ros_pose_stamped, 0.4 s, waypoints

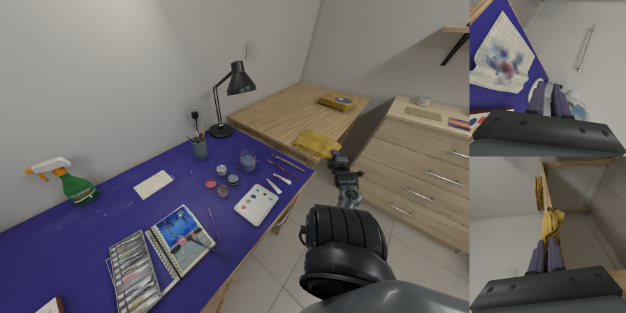R -121 -844 13, 6 -100 -7, -12 6 -99, 9. L 543 321 176, 89 20 -41, 40 9 91, 18. Base. Head -72 42. Camera 186 -79 559, 23 -71 -67, -95 -31 0
right_pose: {position: {x: -0.1206, y: -0.8438, z: 0.0128}, orientation: {x: 0.065, y: -0.728, z: 0.682, w: 0.022}}
right_gripper: {position: 0.0093}
left_pose: {position: {x: 0.5432, y: 0.3209, z: 0.1763}, orientation: {x: 0.523, y: 0.656, z: 0.426, w: 0.340}}
left_gripper: {position: 0.0177}
base: {forward: 0.0000, left: 0.0000, turn_left: 0.000}
head: {pan: -1.255, tilt: 0.734}

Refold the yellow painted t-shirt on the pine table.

right_pose: {position: {x: -0.1206, y: -0.8438, z: 0.0248}, orientation: {x: 0.105, y: -0.746, z: 0.655, w: 0.062}}
right_gripper: {position: 0.0050}
left_pose: {position: {x: 0.5430, y: 0.3207, z: 0.1762}, orientation: {x: 0.523, y: 0.656, z: 0.426, w: 0.340}}
base: {forward: 0.0000, left: 0.0001, turn_left: 0.000}
head: {pan: -1.253, tilt: 0.734}
